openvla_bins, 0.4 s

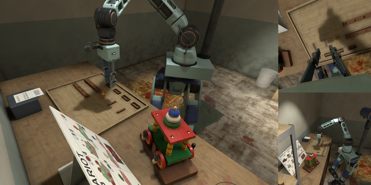R -141 -55 748, -5 83 56, -62 -46 63, 39. Base. Camera 535, 4 -82 -56

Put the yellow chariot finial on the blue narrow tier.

89 138 185 128 118 121 72 128 128 128
